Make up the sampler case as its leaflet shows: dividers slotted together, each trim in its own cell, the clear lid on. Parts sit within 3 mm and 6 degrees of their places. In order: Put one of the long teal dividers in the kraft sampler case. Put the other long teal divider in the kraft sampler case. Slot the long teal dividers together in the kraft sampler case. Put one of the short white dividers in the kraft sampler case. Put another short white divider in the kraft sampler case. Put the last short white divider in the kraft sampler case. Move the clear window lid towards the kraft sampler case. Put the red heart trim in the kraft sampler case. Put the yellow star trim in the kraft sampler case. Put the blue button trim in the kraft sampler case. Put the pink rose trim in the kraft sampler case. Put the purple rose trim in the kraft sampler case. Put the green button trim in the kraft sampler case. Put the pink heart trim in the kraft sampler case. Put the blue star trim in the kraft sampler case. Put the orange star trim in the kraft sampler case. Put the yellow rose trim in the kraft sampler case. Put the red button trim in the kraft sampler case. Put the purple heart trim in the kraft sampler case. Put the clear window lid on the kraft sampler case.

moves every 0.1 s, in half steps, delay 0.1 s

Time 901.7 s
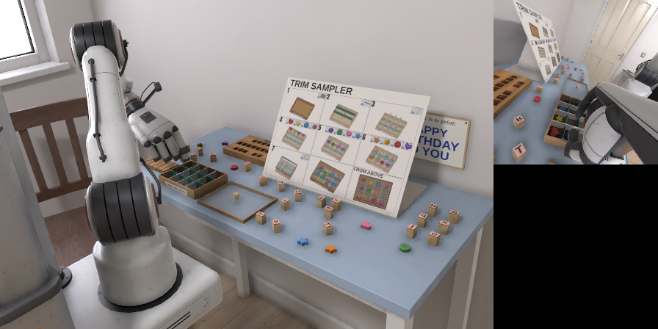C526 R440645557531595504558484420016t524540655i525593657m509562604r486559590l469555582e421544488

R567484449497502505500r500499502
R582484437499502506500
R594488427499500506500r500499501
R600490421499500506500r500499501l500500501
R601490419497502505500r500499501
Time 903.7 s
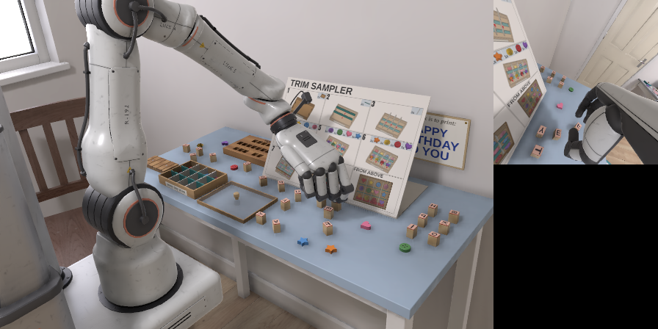C526 R542642477513599505560496420015t524541655i525593657m509562605r486557594l470555585e449522441

R600512421499500497500
R599518423499500497500
R593524425
R576534436501500498500
R559540452
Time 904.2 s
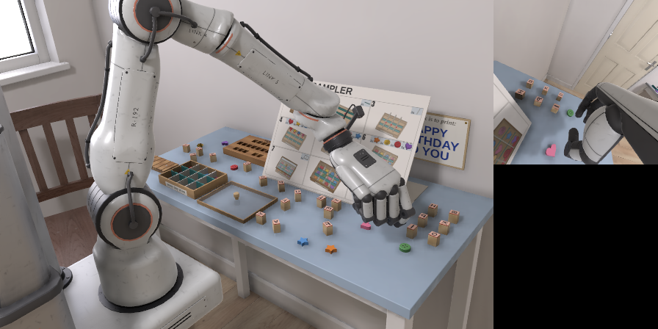C526 R568648457512599505561497421015t524541655i525593657m509562605r486557594l470555585e463526441

R535538471
R519532485
R507518495
hold
hold
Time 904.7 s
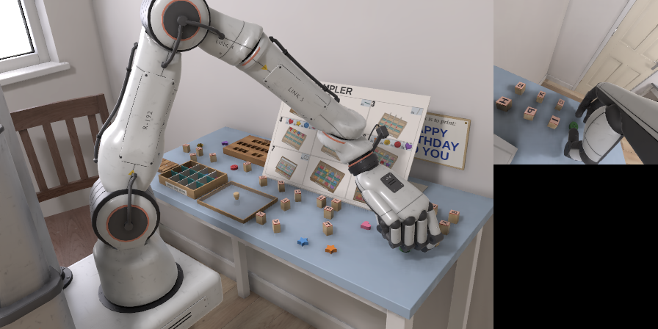C526 R576656451513599506561497421015t524541655i525593657m509562605r486557594l470555585e469528442

hold
hold
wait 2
R497500501
hold
hold
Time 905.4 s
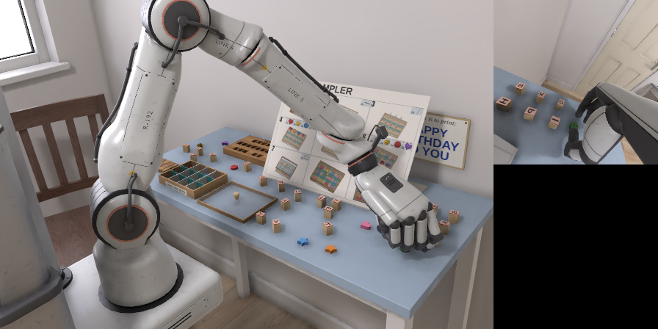C526 R575656451513599505561496421015t524541655i525593657m509562605r486557594l470555585e469528443

hold
R499506497
R499514497
R499514497
R498510499
R498508499
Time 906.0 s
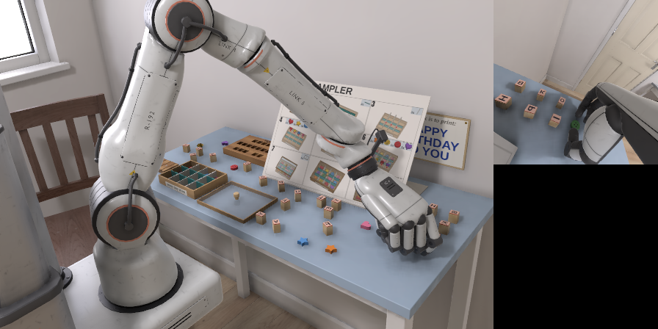C526 R576659451513599505561496420015t524541655i525593657m509562605r486557594l470555585e471529443

R498506499
R498502499503500499500
hold
R498500499500500500500
Rt500499501
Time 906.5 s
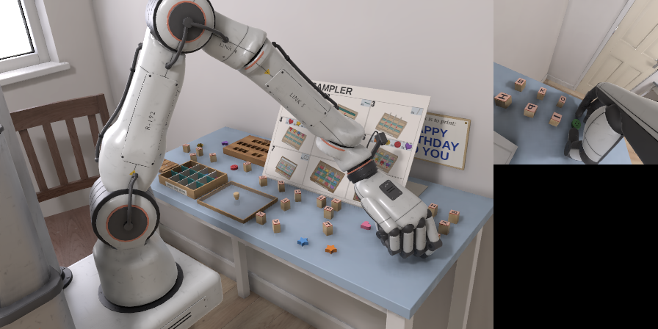C526 R575660451513599507561497421015t524541654i525593657m509562605r486557594l470555585e471529443

hold
Rt500501501i500497500
R501494498t500504501i500495500
R501488498t500504500i500494499
R501488498i501494500
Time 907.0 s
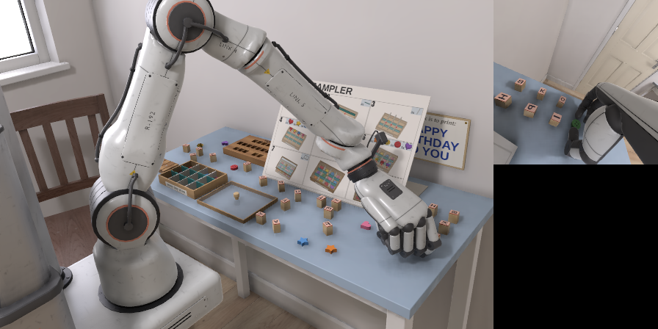C526 R576659451513599506561497421010t524544655i525589657m509562605r486557594l470555585e471529443

Rt500502500i501495500
Rt500502500i501495500
Rt500503500i500495500
Rt500504500i500495500
Rt500501499i500498498l500501499
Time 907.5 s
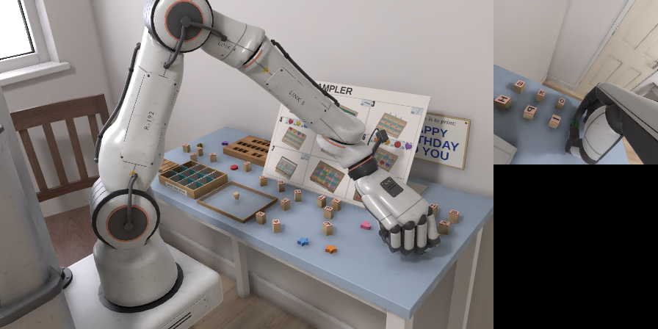C526 R576658451513599506561497421005t524547655i525583658m509562605r486557594l470555585e470529443

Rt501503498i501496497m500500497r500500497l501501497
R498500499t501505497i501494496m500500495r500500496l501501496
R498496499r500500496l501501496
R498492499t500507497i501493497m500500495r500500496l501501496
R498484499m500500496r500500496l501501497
